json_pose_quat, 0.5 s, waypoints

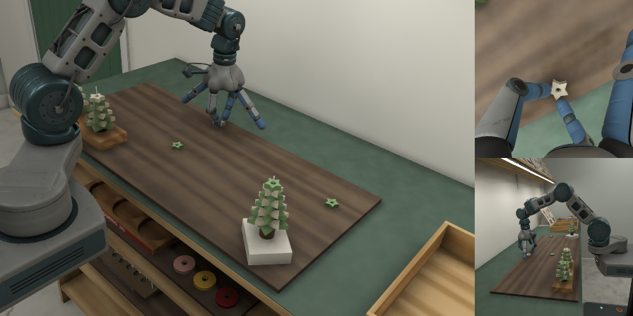R 623 51 41, 0 0 -100, 98 20 0, 18, tips 0 -19 157, 124 0 138, 0 18 157, -124 0 138. Base. Camera -202 -710 639, 64 54 -54, 67 -74 6
{"arm": {"position": [0.623, 0.051, 0.041], "rotation": [0.001, -0.633, -0.774, 0.001], "gripper": 0.018, "thumb": [0.000, -0.019, 0.157], "index": [0.124, 0.000, 0.138], "middle": [0.000, 0.018, 0.157], "ring": [-0.124, 0.000, 0.138]}, "base": [0.000, 0.000, 0.000]}

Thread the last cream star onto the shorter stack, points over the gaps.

{"arm": {"position": [0.623, 0.051, 0.037], "rotation": [-0.002, -0.632, -0.775, -0.001], "gripper": 0.005, "thumb": [0.000, -0.011, 0.157], "index": [0.125, 0.000, 0.138], "middle": [0.000, 0.012, 0.157]}}
